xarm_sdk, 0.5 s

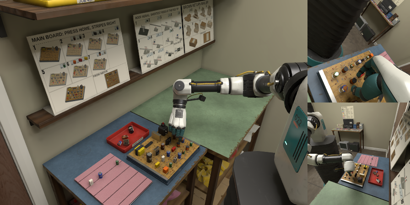R 307 -448 51, 0 0 -100, -1 100 0, 15, tips 15 26 125, 15 67 126, 6 44 71, -10 40 65, -22 40 58. Base. Camera 303 387 735, 13 -85 -52, -99 -16 1
arm.set_servo_cartesian([307.3, -448.0, 50.6, 179.9, 0.3, -179.4])
arm.set_gripper_position(129)
arm.move_thumb(15.1, 26.2, 124.5)
arm.move_index(15.0, 67.3, 125.7)
arm.move_middle(6.3, 44.4, 71.2)
arm.move_ring(-9.8, 40.4, 65.2)
arm.move_little(-21.6, 39.6, 58.4)
base.move(0.0, 0.0, 0.0)

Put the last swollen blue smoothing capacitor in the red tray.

arm.set_servo_cartesian([292.9, -471.3, 21.8, 179.9, -0.2, -179.9])
arm.set_gripper_position(126)
arm.move_thumb(15.5, 26.6, 124.5)
arm.move_index(15.1, 67.7, 125.5)
arm.move_middle(6.4, 43.2, 73.8)
arm.move_ring(-9.8, 40.4, 66.2)
arm.move_little(-20.6, 38.6, 59.9)
base.move(-0.1, 0.0, 0.0)
